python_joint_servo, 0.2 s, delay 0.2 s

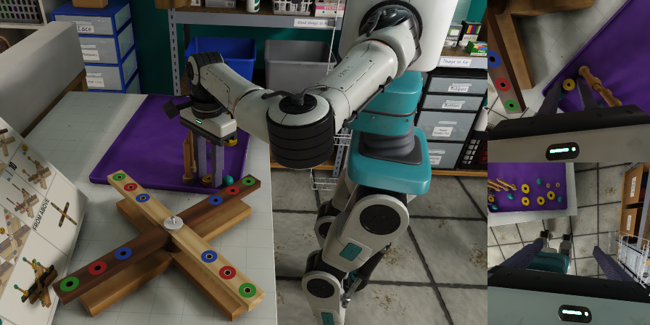R joints 140 38 -93 116 -42 98 -100, 278 -128 347, 0 0 -100, 0 -100 0, 128. L joints 63 72 -72 120 -101 87 110, 373 324 27, 0 0 -100, 89 -45 0, 41. Torso joints 388. Base. Camera 102 991 568, 22 -79 -57, -95 -29 3
right.servo_j([2.451, 0.666, -1.618, 2.019, -0.727, 1.708, -1.742])
right.gripper.move(0.128)
left.servo_j([1.091, 1.251, -1.254, 2.089, -1.765, 1.523, 1.924])
left.gripper.move(0.041)
torso.move(0.388)
base.move(0.000, 0.000, 0.000)

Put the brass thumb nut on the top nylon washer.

left.servo_j([1.079, 1.249, -1.260, 2.084, -1.778, 1.508, 1.923])
left.gripper.move(0.001)
